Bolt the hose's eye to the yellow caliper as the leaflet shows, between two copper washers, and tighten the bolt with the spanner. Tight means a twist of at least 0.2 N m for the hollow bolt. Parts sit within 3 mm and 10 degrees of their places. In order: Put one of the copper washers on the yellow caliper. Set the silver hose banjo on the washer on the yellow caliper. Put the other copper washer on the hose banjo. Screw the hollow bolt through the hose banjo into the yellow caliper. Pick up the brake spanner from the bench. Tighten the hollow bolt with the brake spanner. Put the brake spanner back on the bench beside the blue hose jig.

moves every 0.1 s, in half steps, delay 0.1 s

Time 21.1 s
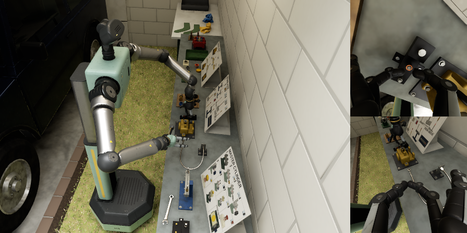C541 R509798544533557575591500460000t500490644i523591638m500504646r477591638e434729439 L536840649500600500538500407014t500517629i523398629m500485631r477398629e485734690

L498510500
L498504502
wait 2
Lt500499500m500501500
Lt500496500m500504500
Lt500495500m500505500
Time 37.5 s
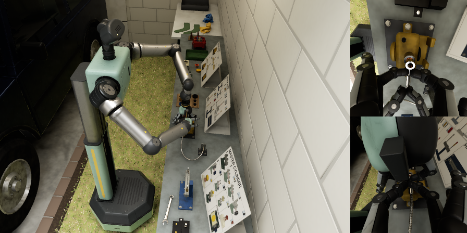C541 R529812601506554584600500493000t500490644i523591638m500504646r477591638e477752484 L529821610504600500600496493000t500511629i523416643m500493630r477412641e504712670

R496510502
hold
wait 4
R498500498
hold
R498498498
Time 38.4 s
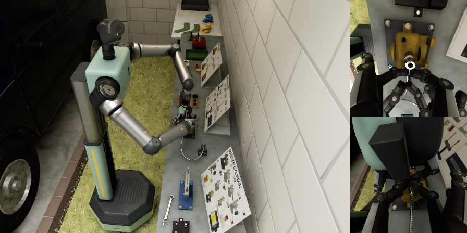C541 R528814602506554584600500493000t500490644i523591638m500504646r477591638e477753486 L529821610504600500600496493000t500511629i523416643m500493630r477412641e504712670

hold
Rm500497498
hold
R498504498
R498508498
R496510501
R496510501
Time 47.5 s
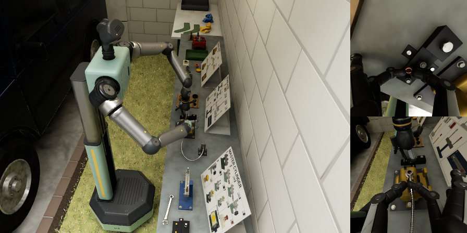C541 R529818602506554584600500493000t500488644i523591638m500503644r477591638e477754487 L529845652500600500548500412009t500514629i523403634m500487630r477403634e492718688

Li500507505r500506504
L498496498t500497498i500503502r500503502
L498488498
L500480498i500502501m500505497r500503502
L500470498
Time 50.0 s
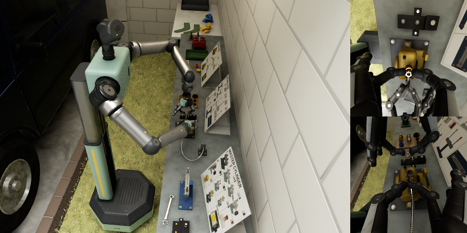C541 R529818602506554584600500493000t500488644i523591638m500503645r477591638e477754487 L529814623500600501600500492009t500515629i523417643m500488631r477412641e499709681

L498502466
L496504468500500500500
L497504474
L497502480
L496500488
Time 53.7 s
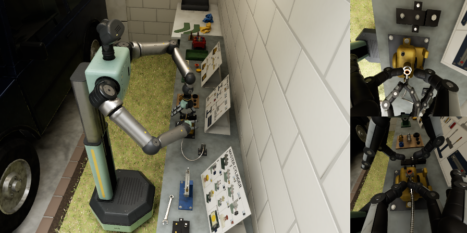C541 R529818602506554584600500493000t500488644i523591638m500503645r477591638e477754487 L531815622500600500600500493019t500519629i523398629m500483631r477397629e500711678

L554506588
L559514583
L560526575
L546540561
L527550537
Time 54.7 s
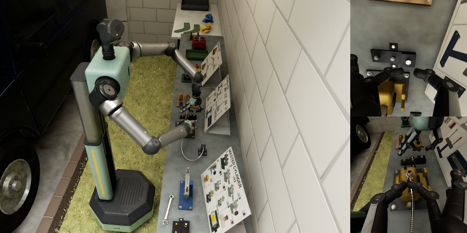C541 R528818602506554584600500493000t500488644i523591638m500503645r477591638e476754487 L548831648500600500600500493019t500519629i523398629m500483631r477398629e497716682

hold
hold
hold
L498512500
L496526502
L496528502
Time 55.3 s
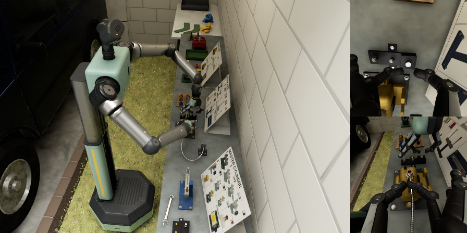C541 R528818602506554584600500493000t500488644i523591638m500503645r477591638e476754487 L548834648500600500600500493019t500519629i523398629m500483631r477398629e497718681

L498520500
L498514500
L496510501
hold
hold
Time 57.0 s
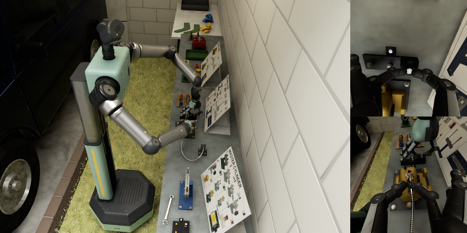C541 R529818602506554584600500493000t500488644i523591638m500503645r477591638e476754487 L547839648500600500600500493008t500515629i523400632m500489631r477402633e497721680

Li500506505r500504503
Li500507505r500501501
L498496498i500507504
L498488498i500506504
L498480498i500507504
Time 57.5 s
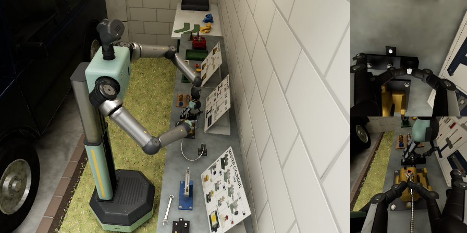C541 R529818602506554584600500493000t500488644i523591638m500503645r477591638e476754487 L547839648500600500600500493008t500515629i523410639m500489631r477411640e497721680

L498472498i500507504r500501500
L498462498i500504502e504474503
L499448494i500503501r500501500
L498434488i500503501r500504502
L495420480i500503501r500506503
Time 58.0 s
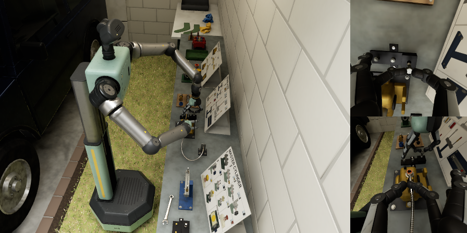C541 R529818602506554584600500493000t500488644i523591638m500503645r477591638e476754487 L547830648500600500600500493008t500515629i523418644m500489631r477412640e497715682

L486416468i500503501r500506503
L472426451r500505503
L456448437r500505502
L443476429
L438494425
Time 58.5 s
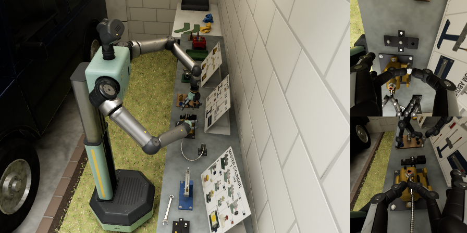C541 R529818602506554584600500493000t500488644i523591638m500503645r477591638e476754487 L542812637501600500600499493008t500515629i523422645m500489631r477420644e497706685

L444500428
L456502437
L471502449e518504467
L483502460e516502470
L490502471e511502478
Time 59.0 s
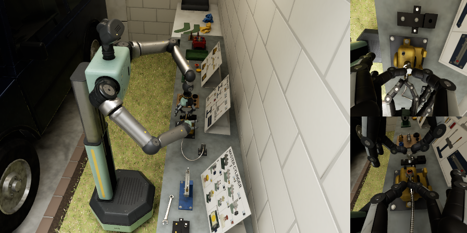C541 R529818602506554584600500493000t500488644i523591638m500503645r477591638e476754487 L530811620500600501600500493008t500515629i523422645m500489631r477422645e500708679

L495504478
L498502484
L497500490
L498500496
hold
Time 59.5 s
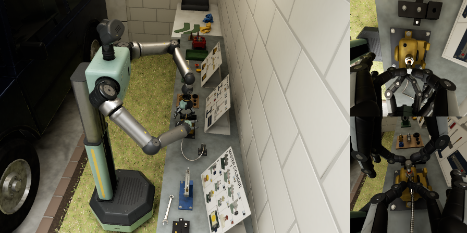C541 R529818602506554584600500493000t500488644i523591638m500503645r477591638e476754487 L529812614500600500600500493008t500515629i523422645m500489631r477422645e502709675

hold
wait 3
L498498502
hold
hold
hold
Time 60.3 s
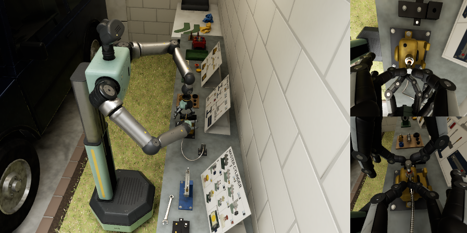C541 R529818602506554584600500493000t500488644i523591638m500503645r477591638e476754487 L529812615500600500600500493008t500515629i523422645m500489631r477422645e502709675

L498502500
L500504500
L500508502
L500510500
L498510500
L498510500
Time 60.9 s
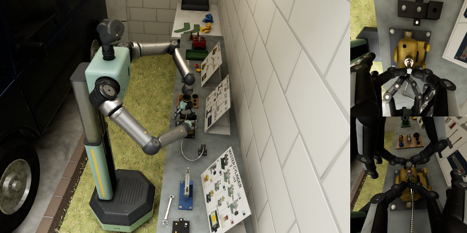C541 R529818602506554584600500493000t500488644i523591638m500503645r477591638e476754487 L529814615500600500600500493008t500515629i523422645m500489631r477422645e502710675

L498510500
L498510498
L498508498
L498508500
L498506500
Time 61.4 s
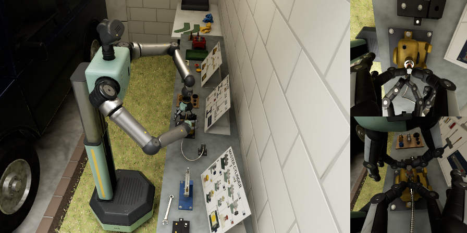C541 R529818602506554584600500493000t500488644i523591638m500503645r477591638e476754487 L529817615500600500600500493008t500515629i523422645m500489631r477422645e502712674

hold
hold
R496494488 Lm500508496
R493480475 L498500500500506500500
R488468453500506500500m500500499 L498500500500540500500
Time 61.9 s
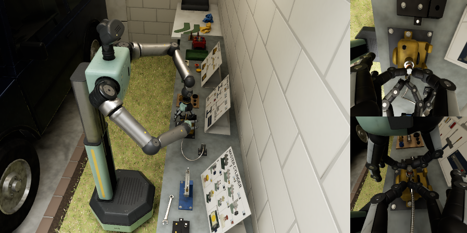C541 R528817601506554584600500493000t500488644i523591638m500503645r477591638e476754486 L529818615500600500600500493008t500515629i523422645m500489631r477422645e502712674

R478464436500512500500t500503499m500497498 L498500500502576500500
R472468419500520500500t500496501i500512491m500504501r500512491e443486419 L498500502502594498500
R467470412500526500500t500498501m500504502e432482412 L498500502500598500500
R464472408500530500500 L498500502500598500500
R464472410500530500500t500500501m500501501 L496500502502596500500e508478485
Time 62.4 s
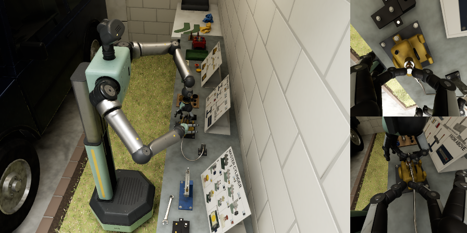C541 R523809583518555582598500478002t500487644i523600632m500506646r477600632e464750466 L529818615500600500575500433008t500515629i523422645m500490631r477422645e503708673

R466472410500530500500t500501500m500499500 L496500502502596500500
R466474410500530502500t500502500 L496500502500596500500
R466474410500530502500t500503500m500498500 L496500502500598500500
R466472410498530500500t500503500 L496500502502598500500
R466472410498528500500t500503500 L495500505502596500500e505492489
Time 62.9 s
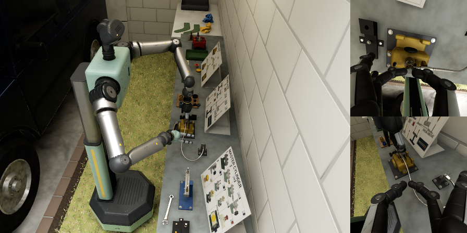C541 R515802557540556573587501452000t500488644i523603629m500506647r477603629e441741446 L530818615500600500494500400008t500515629i523422645m500490631r477422645e505703670

R467474412500528500500t500503500 L495500505500590500500
R467474412500530500500t500504500m500498499 L497500506500556500500
R466472410498530500500t500504500 L497500506500522500500
R467472412498530500500t500502499i500499500m500493497r500499500
R469474413500530500500t500502498i500497503r500497503
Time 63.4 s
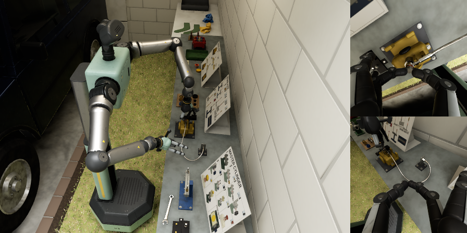C541 R507795531558557558571500429000t500491645i523603629m500506647r477603629e422721435 L530818614500600501437501422008t500515630i523422645m500490631r477422645e506700668

R467474412500530500500i500495504r500495504
R467474414500530500500t500503499i500494505r500494505
R472474421498528498500i500496503
R475478431498524498500r500495504
R479482444500520500500i500503498r500496503
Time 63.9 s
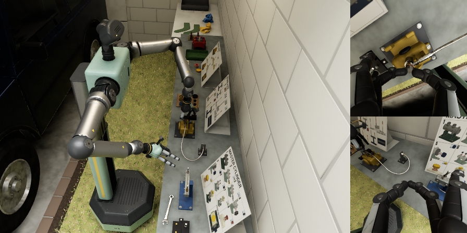C541 R500788507571557540549500413000t500490645i523594637m500505647r477596634e411698432 L530818614500600500437500422008t500515630i523422645m500490631r477422645e506700668

R485486460500514500500t500503499m500495498e482468504
R490492481
Rt500502499
R498500502498502500500i500501499r500499501
R499500504
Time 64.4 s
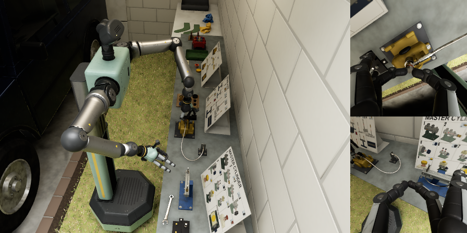C541 R496785497575557533540500408000t500491645i523596635m500505647r477593637e407689433 L530818614500600500437500422008t500515630i523422645m500490631r477422645e506700668

R499498504500500500500r500499500
R497498504r500502498
Rr500501499
Rr500499501
Rm500496498
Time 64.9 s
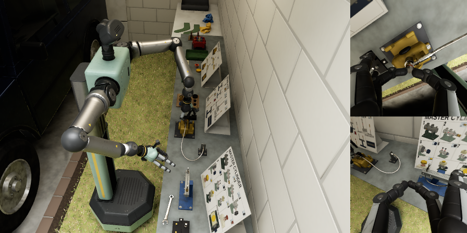C541 R497786497575558532539499408000t500490645i523593637m500505647r477593637e407690433 L530818614500600500437500422008t500515630i523422645m500490631r477422645e506700668

R497498504r500498501
R497498506
hold
hold
R499498504
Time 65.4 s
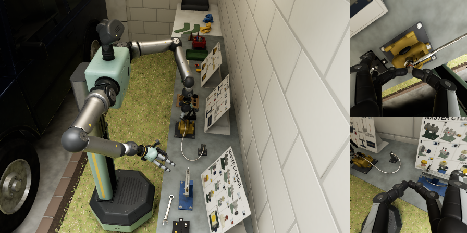C541 R496786497575558532539500408000t500490645i523593637m500505647r477591638e407690433 L530818614500600500437500422008t500515630i523422645m500490631r477422645e506700668

hold
L497500504t500496498m500504498
Rt500502499 L496500501t500499500m500501500
L496500497t500501500m500499500
hold
L498500498500482500500t500502500m500499500
L498500500500442500500t500502500m500499500
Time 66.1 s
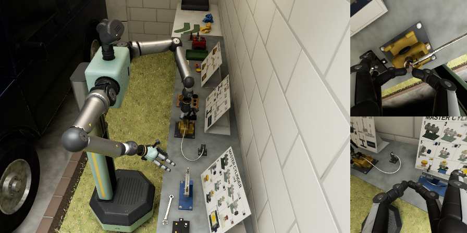C541 R497786498575558532539499408000t500490645i523593637m500505647r477591638e407690433 L530818614500600501437501422009t500516629i523422645m500489631r477422645e506700668

Rt500501499 L498500502498408500500t500505500m500496500
L497500504498394498500t500504500m500496499
L497498506500392498500t500502500
Rt500502499 L497498504500390500500i500492496m500498500r500492496
L496498502498392500500t500499500i500486493r500486492
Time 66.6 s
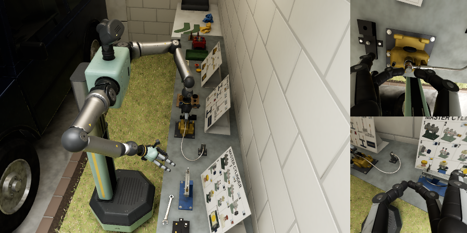C541 R496786497575558532539499408000t500490645i523593637m500504646r477591638e407690433 L529818614500600501511501401018t500520629i523422645m500484631r477422645e504706671

L496500502498392500500i500486492r500486492
L496500502500394500500i500487491r500487492
L496498502500394500500t500499500i500488491r500491494e496518502
L496498501500394500500r500491494
L496498501498392500500i500495496r500494495
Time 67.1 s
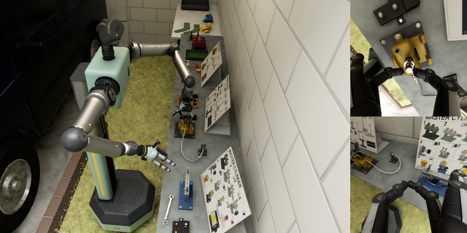C541 R497786497575558532539499408000t500490644i523593637m500504646r477591638e407690433 L529818614500600501590500456018t500519629i523403634m500483631r477404635e502713674

L496500501498390500500i500498498
L496500501500392500500r500498498
L496500501500394500500i500499499e499510496
L498498498498392500500e503494496
L498498498498392500500
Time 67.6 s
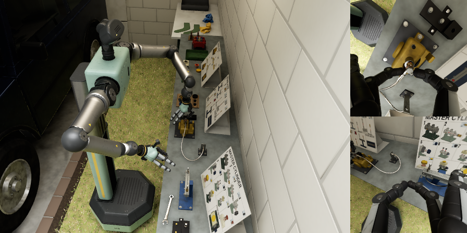C541 R496786498575558532539499408000t500490644i523593637m500504646r477591638e407690433 L528818614500600501585499552018t500519629i523398629m500483631r477398630e501718675

L498498498500392500500e503500494
L498500500500392500500e505496491
L500498500498392500500
L500498500498392500500e502498498
L500498502498392500500
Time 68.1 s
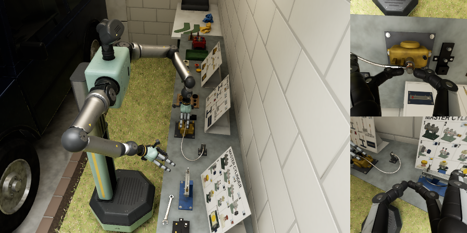C541 R496786497575558532539499408000t500490644i523593637m500504646r477591638e407690433 L529818613500600501501499600018t500519629i523398629m500483631r477398629e501718674

L500498500500394500500e501502496
L498500502500394500500e503492496
L500498502498394500500
L502498502498392500500
L500500502500408500500e498514498
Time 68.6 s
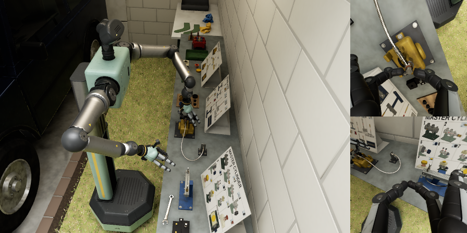C541 R497786497575558532539499408000t500490644i523593637m500504646r477591638e407690433 L529818613500600501416500554018t500519629i523398629m500483631r477398629e501718674

L498500502500450500500
hold
hold
L498498502t500499500m500501500
L499498504t500495500m500505500
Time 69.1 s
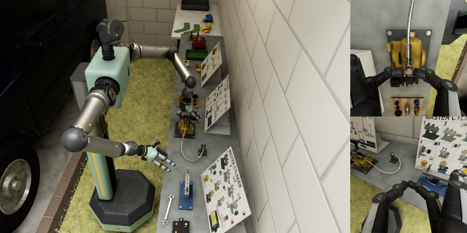C541 R496786497575558532539499408000t500490644i523593637m500504646r477591638e407690433 L529818613500600501401500515018t500519629i523398629m500483631r477398629e501719674

hold
L498500502500508500500t500495500m500505500
L496500502500544500500t500496500m500505500
L496498502500584500500t500501500m500505500
L496500502500604500500t500500498i500500501m500503498r500500501
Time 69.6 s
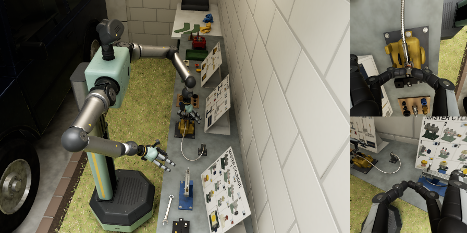C541 R496786497575558532539499408000t500490644i523593637m500504646r477591638e407690433 L529818613500600501407500537008t500514630i523398629m500488632r477398629e501719674

L496500502500608500500t500497497i500504503m500505496r500504503e509478491
L494500503500610500500i500506505r500506505
L494498503500608498500t500495498i500507506m500506497r500506505
L496498502500608498500i500504503r500506505e507476493
L497500504502608500500i500503502r500506505
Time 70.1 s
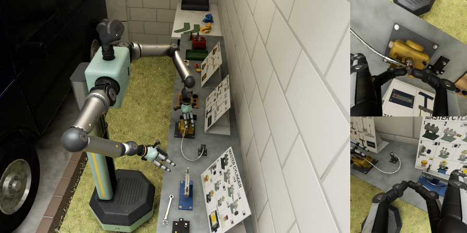C541 R497786497575558532539499408000t500490644i523593637m500504646r477591638e407690433 L529818613500600500481500598008t500515629i523406637m500489631r477403634e502714674

L497500504502608500500i500504502r500507505
L497500504500606500500i500505503r500507504
L497500504500608500500i500506504r500507504e505476493
L498500502500608500500i500507504r500507504
L498500502502608500500r500507504
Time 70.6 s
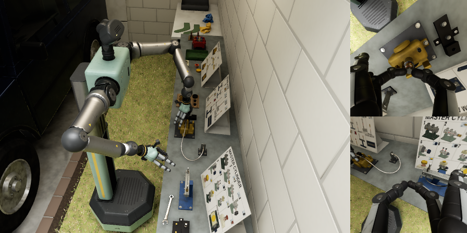C541 R497786497575558532539499408000t500490644i523593637m500504646r477591638e407690433 L529818614500600500573500568008t500515629i523413641m500489631r477414641e504707672

L498500502502606500500
L498500502500608500500i500503501r500504502e508476485
L498500502500610500500
L498500502500608500500i500503501r500502501e503494492
L498500502500606500500i500503501
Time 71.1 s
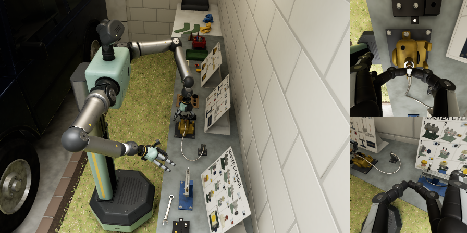C541 R497786497575558532539499408000t500490644i523593637m500504646r477591638e407690433 L529818615500600501597500474008t500515629i523420644m500489631r477420645e505701669

L498500500500606500500e502506498
R496500502 L498500500502608498500
L498500500500610498500e500508498
L498500500500608500500e502504498
L498500500500606500500e502506498
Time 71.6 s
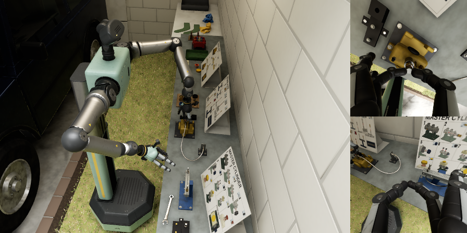C541 R497786497575558532539499408000t500490644i523593637m500504646r477591638e407690433 L530818615500600500530500405008t500515629i523422645m500489631r477421645e506701669

Re502504500 L498500500502608500500e501504496
Re502502500 L498500498502608500500e502506498
L498500498500600500500
L498500500500564500500
hold
